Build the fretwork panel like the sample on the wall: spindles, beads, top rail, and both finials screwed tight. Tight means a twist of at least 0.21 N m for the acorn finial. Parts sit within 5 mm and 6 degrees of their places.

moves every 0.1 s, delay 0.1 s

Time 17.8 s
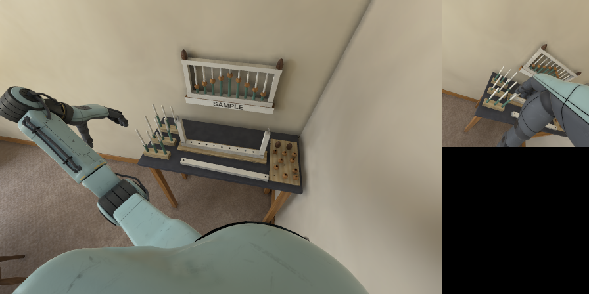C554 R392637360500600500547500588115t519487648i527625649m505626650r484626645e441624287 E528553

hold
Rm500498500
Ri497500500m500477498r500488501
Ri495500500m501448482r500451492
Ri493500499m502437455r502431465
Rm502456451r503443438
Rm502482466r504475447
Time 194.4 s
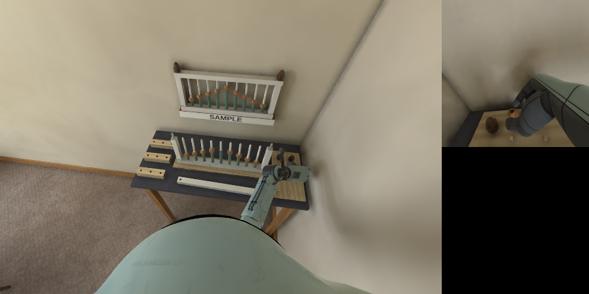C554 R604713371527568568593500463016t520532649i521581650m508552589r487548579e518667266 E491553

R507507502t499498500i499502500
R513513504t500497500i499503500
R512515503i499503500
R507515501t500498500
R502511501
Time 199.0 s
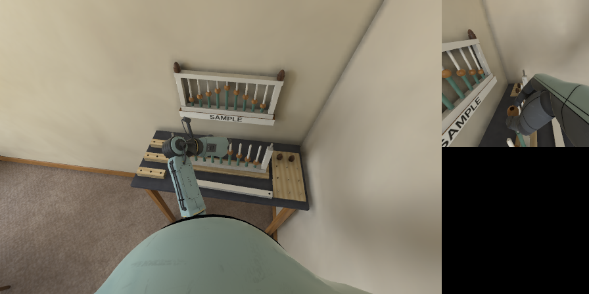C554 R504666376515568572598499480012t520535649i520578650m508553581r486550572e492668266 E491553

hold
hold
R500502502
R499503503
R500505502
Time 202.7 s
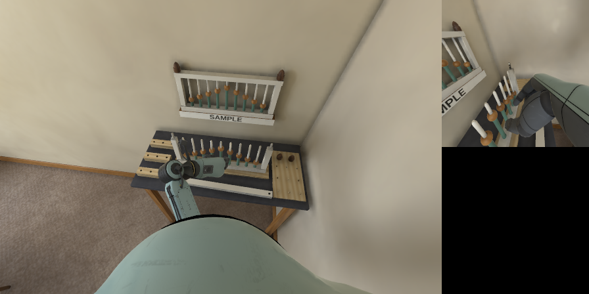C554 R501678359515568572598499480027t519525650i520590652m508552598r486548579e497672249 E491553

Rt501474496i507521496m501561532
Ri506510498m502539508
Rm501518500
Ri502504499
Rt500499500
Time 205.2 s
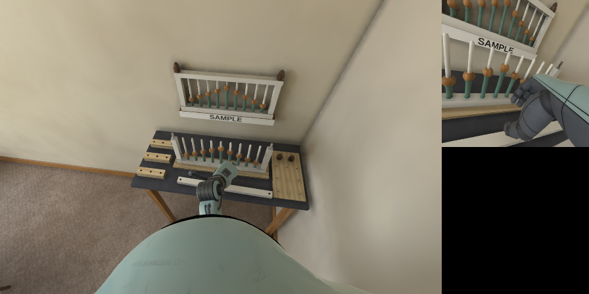C554 R505701350490595528563484576046t519523648i531588650m508588650r486548580e504672225 E491553

R502512497492485495500i500502500m500502500r500500501
R502512497493485495500i500502500
R502512497493485495500
R502512496492485495500
R502513496492485495500
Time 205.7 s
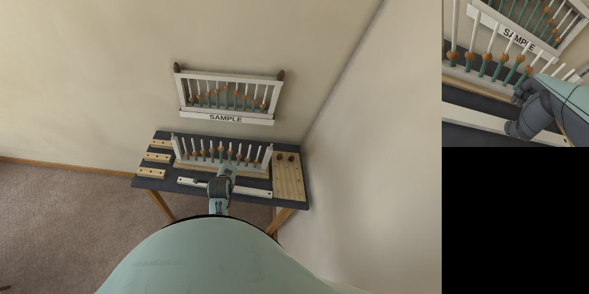C554 R507708348494599512537491592045t519524648i531588650m508588650r486548579e503672227 E491553

R501517497493487495500
R501518498495490496500
R501510499498494499500
R500503499499498500500
hold
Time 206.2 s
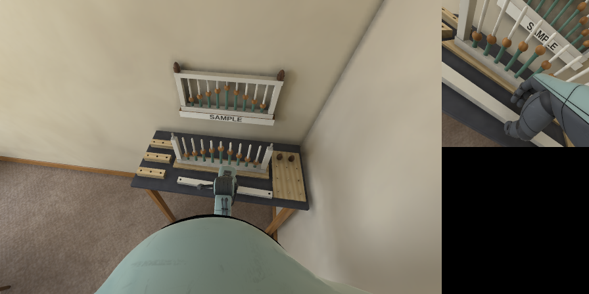C554 R508715346500600500516500599045t519524648i531588650m508588650r486548579e502672230 E491553

hold
R500505500
R501511499
R501514499
R500513499
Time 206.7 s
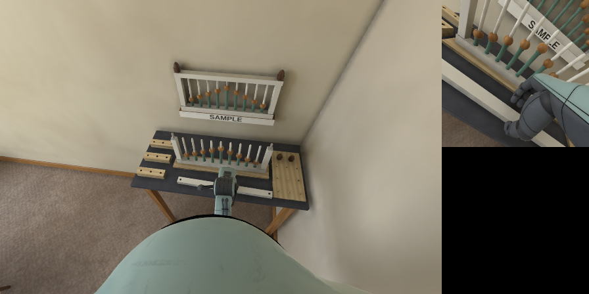C554 R508718345500600500516500599045t519524648i531588650m508588650r486548579e502672230 E491553

R500509500
R500505500
R500502500
R500501500
hold
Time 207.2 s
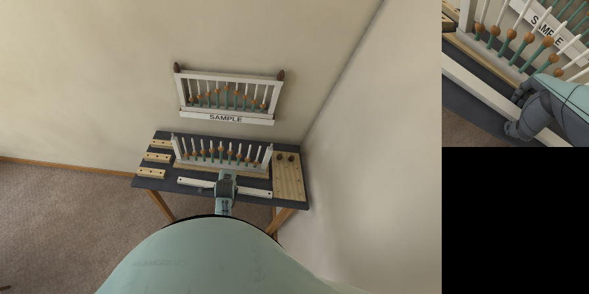C554 R508722345500600500516500599045t519524648i531588650m508588650r486548579e502672229 E491553

hold
Rt500502500i500499500m500499500
R500501500t500505500i500496500m500495500
hold
Rt500504500i500496500m500495500
Rt500503500i500496500m500495500
Rt500503500i500496500m500495500
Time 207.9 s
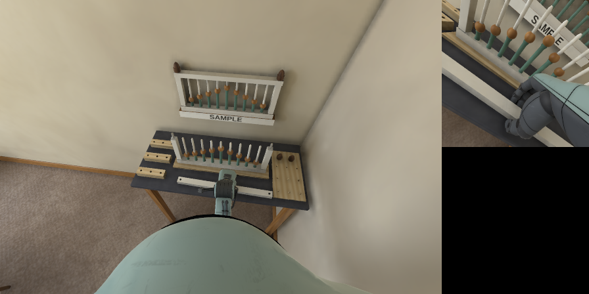C554 R508723345500600500516500599036t520529648i531584650m508583650r486548579e502672229 E491553

Rt500503500i500496500m500495500
Rt500503500i500496500m500501500
Rt500504500i500496500m500502500
Rt500499500i500495500
Rt500505499i500497499m500496499r500500499
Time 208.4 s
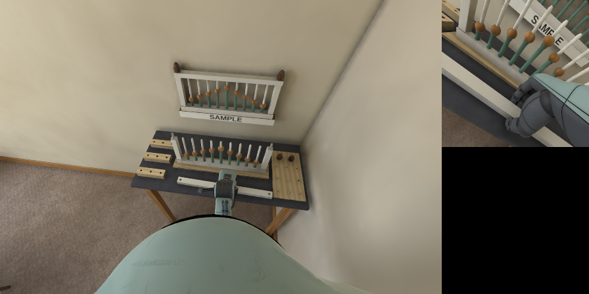C554 R508723345500600500516500599028t520532649i531579650m508581650r486548579e502672229 E491553

R500498500t501513497i499495498m500492498r500500497
R500488501t502520495i499493498m499490497r500500496
R499474503i499492498r500500496
R498462508t501518495i499490497m499491497r500500497
R496454513r500500497
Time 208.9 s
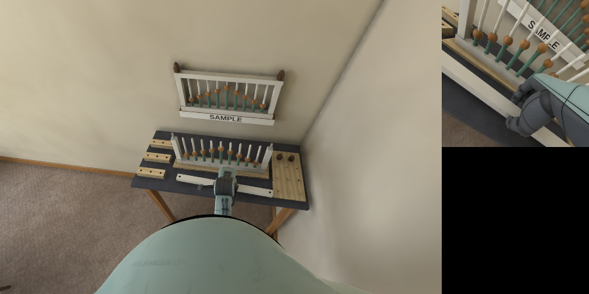C554 R507715346500600500516500599025t520534648i531578650m508578649r486548575e502672230 E491553

R495450516500499500500r500501497
R495449517r500501497
R496449517499499500500m500491497r500501497
R496449517
R495450518500499500500r500501498
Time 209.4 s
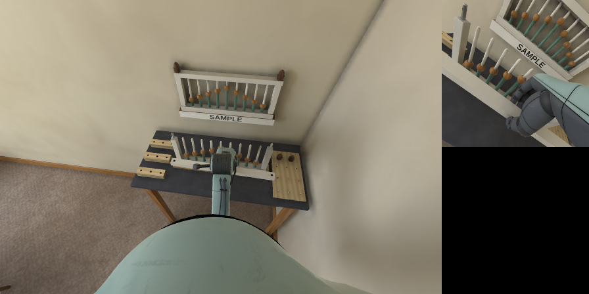C554 R505688355500600500515500599025t519534648i531577650m508578650r486550570e503672247 E491553

R495450518
R496450518499499500500r500501498
R496452519
R498460522500499500500
R500470526
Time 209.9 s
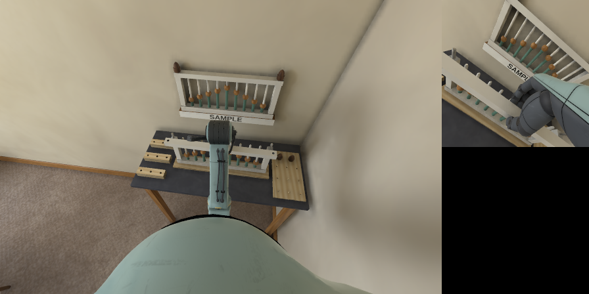C554 R502661365500600500513500599025t520534648i531577650m508578650r486551567e503666272 E491553

R502482528
R503494527
R502505519
R501510509
R501508502
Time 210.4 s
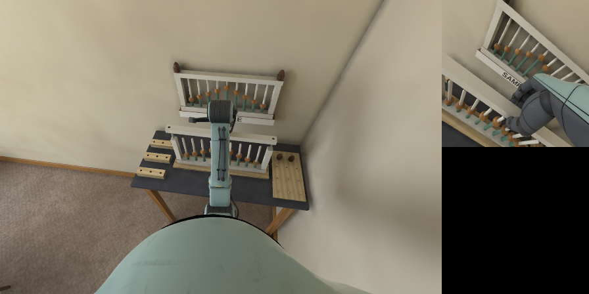C554 R503656378500600499513501599025t519534648i531577650m508578650r486551567e503659287 E491553

hold
R500500500
hold
hold
R500502500500500498500
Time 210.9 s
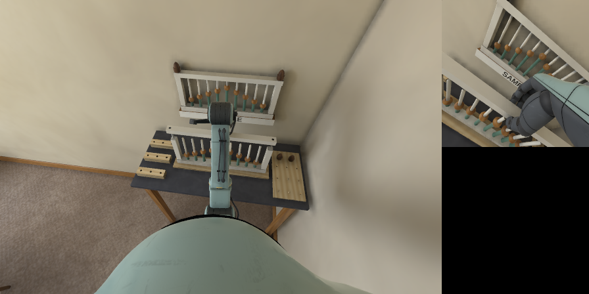C554 R503658378500600500513500599025t519534648i531577650m508578650r486551567e503660286 E491553

R501505499t502518495r500501500
R501504499501501499500
hold
R500499500500500499500
R500499500
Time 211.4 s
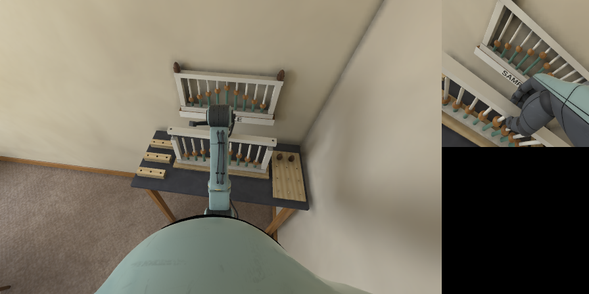C554 R504660378503600500514499599025t520534649i531577650m508578650r486552567e503661284 E491553

hold
hold
R500501500
R500504500
R500505500
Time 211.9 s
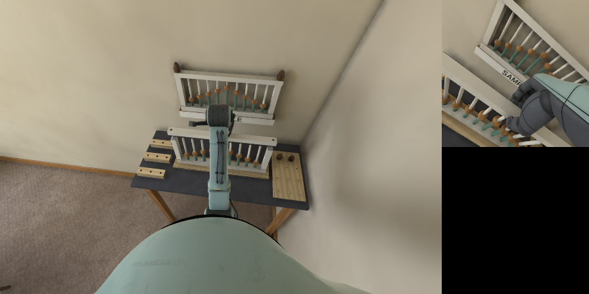C554 R504660378503600500513500599025t520534649i531577650m508578650r486552567e503661285 E491553

R500505499
R500505499
R500505500
R500503500
hold
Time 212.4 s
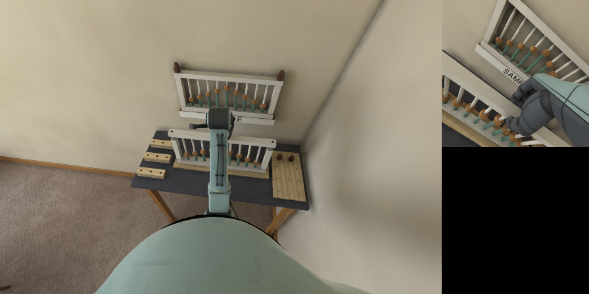C554 R504663378503600500513500599025t520534649i531577650m508578650r486552567e503662283 E491553

hold
hold
R500503500
R500507500
R500509500
R500509500
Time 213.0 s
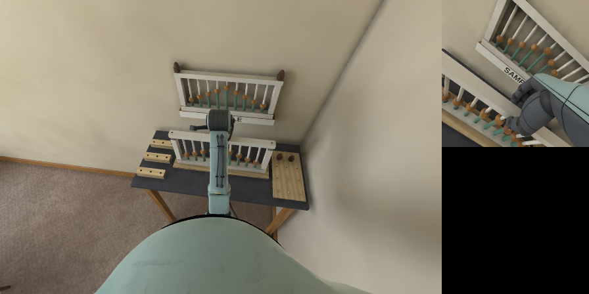C554 R504666378503600500513500599025t520534649i531577650m508578650r486552567e503662281 E491553

R500509499
R500508499
R500505500
hold
hold
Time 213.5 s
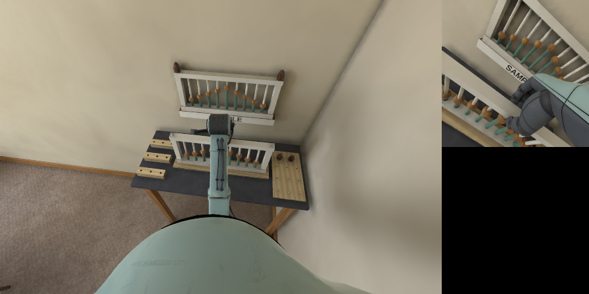C554 R504670378503600500513500599025t520533648i531578650m509578650r486552567e503664279 E491553

Rt502514496i498493498m500493497
R500499500t501505499i499498499m500497499
Rt500499500i501500500m500501500
Ri501501500
Rm500501500
R500497500t500499500i500501500m500501500
R500486500t500497500i500503500m500503500
R502475501t500493500i499507500m500507500r500499503
R509479503t500493500i499508500m500508500r500499506
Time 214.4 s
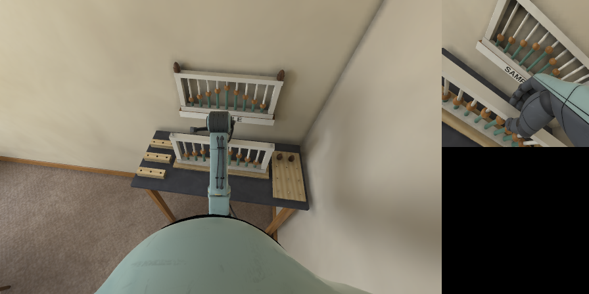C554 R504665378503600500513499599032t520530649i532581650m509581650r486552567e503663280 E491553

R518489505500500501500r500499506
R532497508r500499507
R544499512r500499506
R550501513r500498505
R551503513
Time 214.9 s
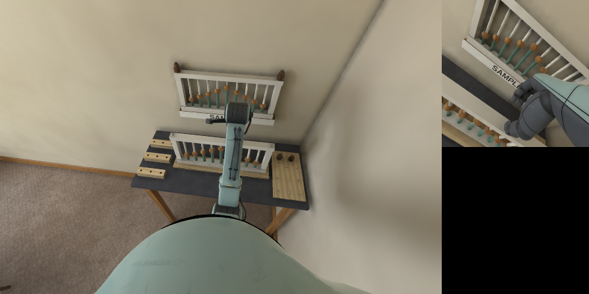C554 R520661383502600500513500599045t520524649i531588650m509588650r486549578e509659287 E491553

R551505513500500500500
R550508512
R549514510501500500500
R547520508501500500500
R545525505
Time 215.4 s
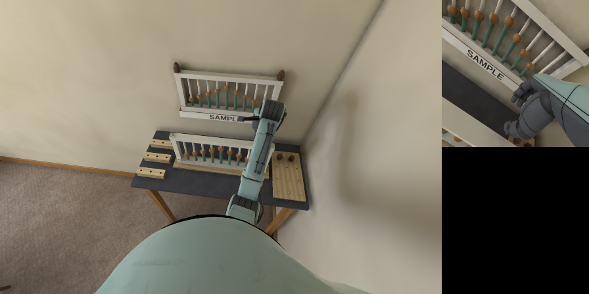C554 R548666390501600500513500599045t520524649i531588650m509588650r486548580e522655291 E491553

R544527502
R543529500501500500500
R543530499
R543531499
R543531498
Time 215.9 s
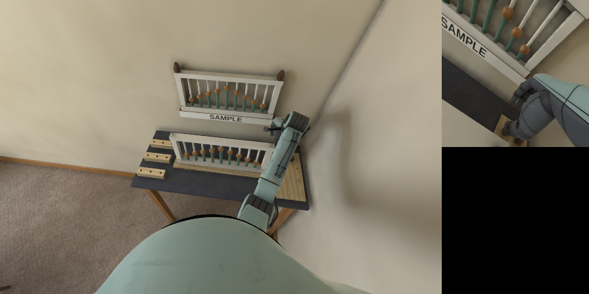C554 R573682391501600500513500599045t520524649i531588650m509588650r486548580e532653290 E491553

R542531498
R542530498501500500500
R542530497
R540530497
R530529498
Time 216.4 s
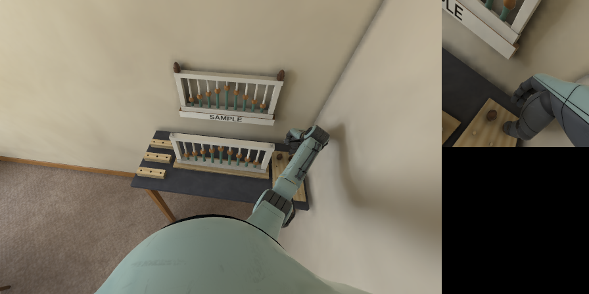C554 R597699389500600500513500599046t520524649i531588650m509588650r486548580e544647291 E491553

R519524499
R508514500
hold
R499500500
R499500500500500500500
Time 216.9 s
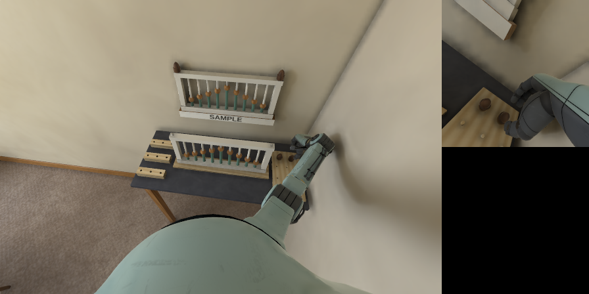C554 R604707389500600500513500599046t520524649i531588650m509588650r486548580e550642293 E491553

hold
hold
R500510500
R499520500
R499525499
R500524500
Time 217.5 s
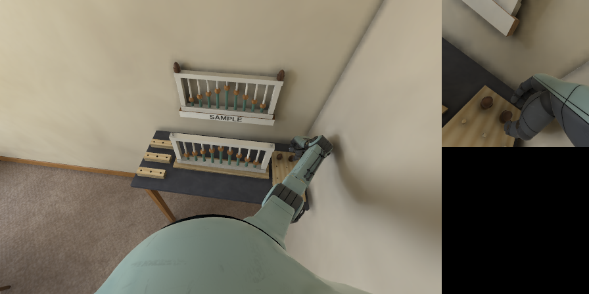C554 R604712389500600500513500599046t520524649i531588650m509588650r486548580e550641294 E491553

R500518500
R500510500
R500504500
hold
hold
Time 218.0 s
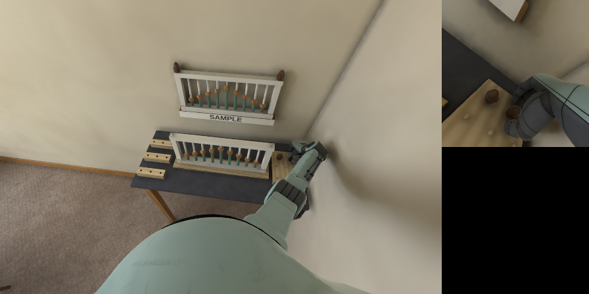C554 R604720389500600500513500599046t520524649i531588650m509588650r486548580e552638295 E491553

Rt500502500i500499500m500498500
R500501500t500505500i500496500m500495500
Rt500505500i500496500m500495500
Rt500505500i500496500m500495500
Rt500504500i500496500m500495500
Rt500504500i500496500m500495500
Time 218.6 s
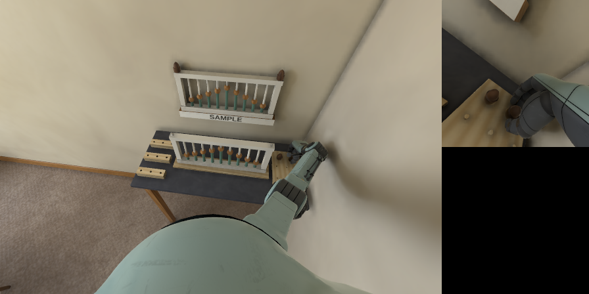C554 R604720389500600500513500599034t520530649i531583650m509582650r486548580e552638295 E491553

Rt500504500i500496500m500495500
Rt500504500i500496500m500495500
Rt499500500i500496500m500499500
Ri500495500
Rt500505499i500499500m500497499
